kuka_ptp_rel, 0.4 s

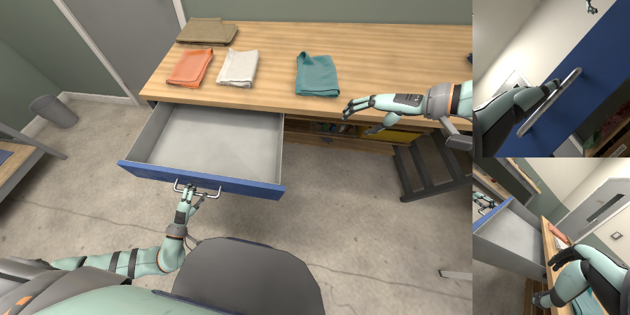R joints 49 75 -22 110 123 -65 -10, 525 -218 907, 11 22 -97, 44 86 25, 52, tips 13 7 105, 18 71 105, 3 71 105. L joints -2 52 -62 119 -71 -89 144, 330 220 685, 85 1 -52, -52 0 -85, 0, tips 62 -70 73, 19 -67 88, 4 -70 93. Torso joints 142. Base. Head 12 46. Camera 204 15 1231, 47 14 -87, 19 -98 -5

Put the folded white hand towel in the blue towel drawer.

R: PTP_REL {A1 -0.07, A2 -0.01, A3 0.01, A4 0.01, A5 -0.01, A6 0.03, A7 -0.04}
R: GRIP(52.0)
L: PTP_REL {A1 -2.06, A2 9.17, A3 3.06, A4 12.12, A5 4.56, A6 -0.10, A7 -3.48}
L: SET_thumb({thumb_x -9.4, thumb_y -12.8, thumb_z -6.8})
